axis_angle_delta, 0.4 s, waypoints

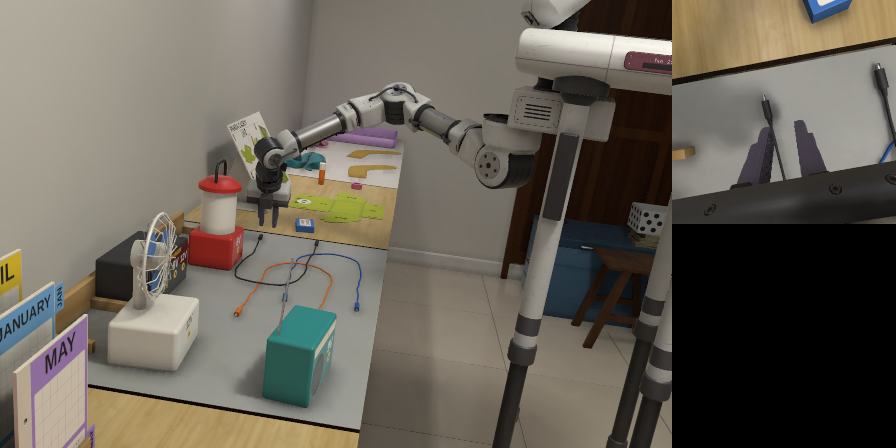R 839 -36 844, 12 -36 -92, -95 -31 -1, 24. Base. Camera 81 1518 1367, 33 -90 -28, -92 -37 11

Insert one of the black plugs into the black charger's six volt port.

position: 3.0 -2.6 -0.6; rotation: -0.88 -0.39 0.28 3.3
